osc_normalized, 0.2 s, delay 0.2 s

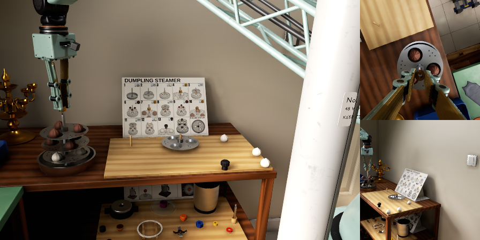R 813 648 249, 0 0 -100, -88 47 0, 24. Camera -272 401 546, 93 -16 -32, -16 -99 3

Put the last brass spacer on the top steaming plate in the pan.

[0.000, 0.000, -0.060, 0.000, 0.000, 0.000, 0.84]
